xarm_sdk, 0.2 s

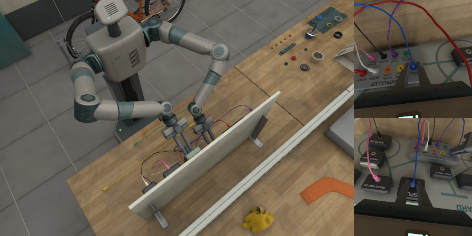R 759 -59 1191, 72 0 -70, -1 100 0, 26. L 759 141 972, 72 -1 -70, 1 100 -1, 26. Base. Camera 1094 -351 2341, -39 28 -88, 62 79 -3
right.set_servo_cartesian([759.0, -59.4, 1191.4, -179.8, 45.7, -179.5])
right.set_gripper_position(170)
left.set_servo_cartesian([759.0, 140.7, 972.3, -179.5, 45.8, 179.8])
left.set_gripper_position(170)
base.move(0.0, 0.0, 0.0)

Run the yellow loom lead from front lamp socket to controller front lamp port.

right.set_servo_cartesian([760.1, -59.2, 1190.4, -179.8, 45.5, -179.6])
left.set_servo_cartesian([759.0, 141.0, 972.3, -179.5, 45.7, 179.8])
base.move(0.2, 0.0, 0.0)
